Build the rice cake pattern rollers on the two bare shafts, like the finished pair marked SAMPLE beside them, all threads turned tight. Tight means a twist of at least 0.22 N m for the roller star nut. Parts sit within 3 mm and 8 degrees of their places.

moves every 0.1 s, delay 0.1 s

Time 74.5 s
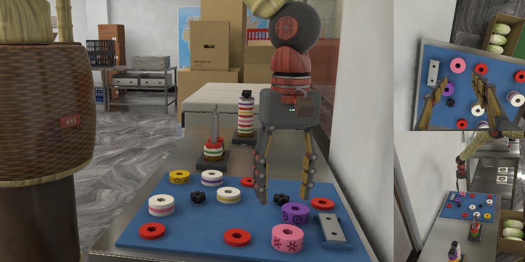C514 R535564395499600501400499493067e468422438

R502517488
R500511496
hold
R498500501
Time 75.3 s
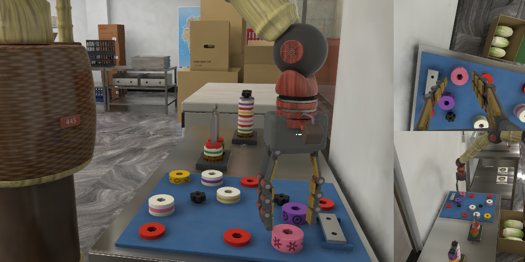C514 R536572391500600500400500492067e469432434

R498510500
R498512500
R498510501
R499504500
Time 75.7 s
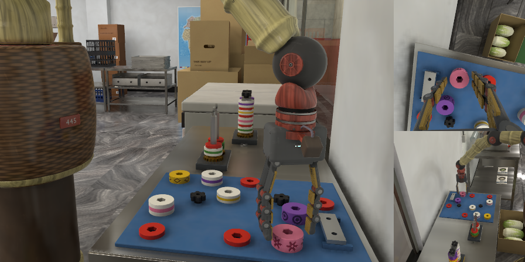C514 R536577391500600500400500492067e470436434

hold
hold
R498498500500500500460
R498498500500500500460
R498498500500500500460
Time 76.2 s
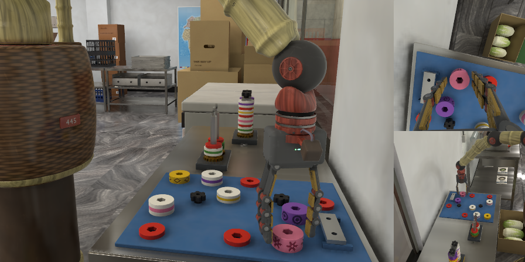C514 R536578391500600500400500492067e470437434

hold
R498499500500500500460
R499498500500500500460
R499498500500500499490
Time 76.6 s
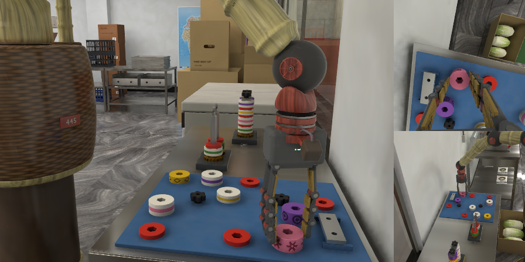C514 R536578391500600500400500492053e470437434

R499498500500500499490
R498498500500500500490
hold
hold
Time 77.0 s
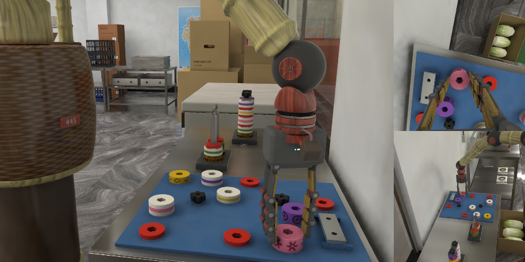C514 R536578391500600500400500492052e470437434

R498491501
R498483502
R498469506
R496461514
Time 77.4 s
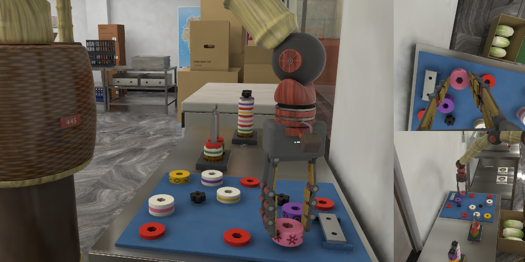C514 R536574391500600500400500492052e469434434

R493464529500501500500
R489473543501503501500
R488478548501503501500
R489480549501503500500
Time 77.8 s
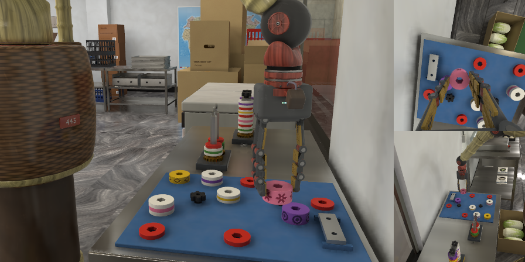C514 R533560405501600500400500495052e467417442

R489481549501503500500
R488480548501503501500
R488479548501503501500
R488480548501503500500
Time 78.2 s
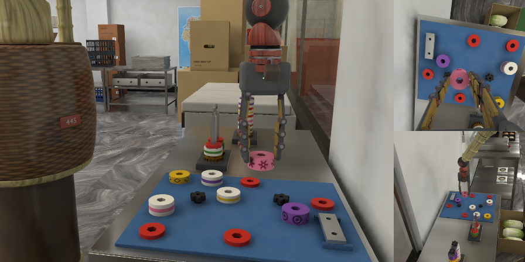C514 R528551429500600500400500500052e464401457

R488480548501503500500
R488480549501504501500
R489480549501504501500
R489480549501503500500
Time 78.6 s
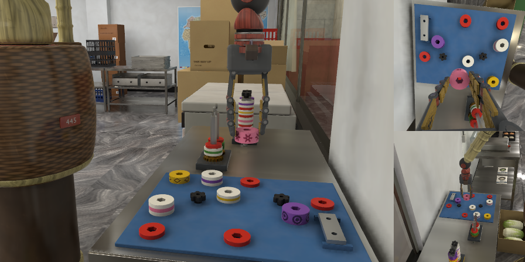C514 R524544448501600500400501505052e461393466

R489480549501503500500
R489480548501503500500
R489481549501503501500
R488484550501503501500
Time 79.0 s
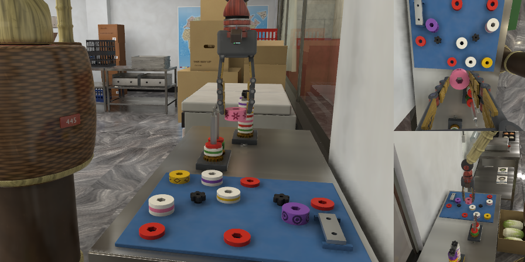C514 R520536470501600500400501509052e456384479

R488487550500503500500
R488491551501503500500
R488496552501503500500
R488499551501503500500
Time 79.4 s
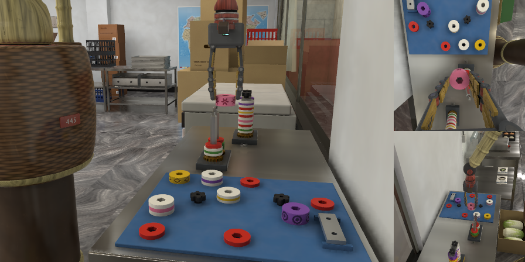C514 R516532492500600499401501514052e451378491

R489501546501503500500
R491501539
R493500526501501500500
R496499514501501500500
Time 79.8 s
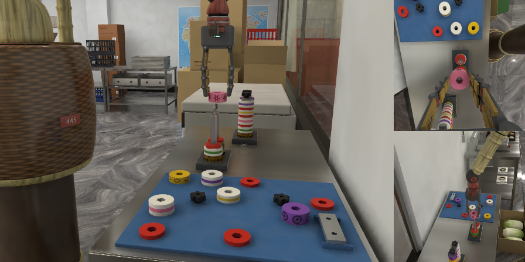C514 R512533511501600499402501517052e450378501

R497498506
hold
hold
hold
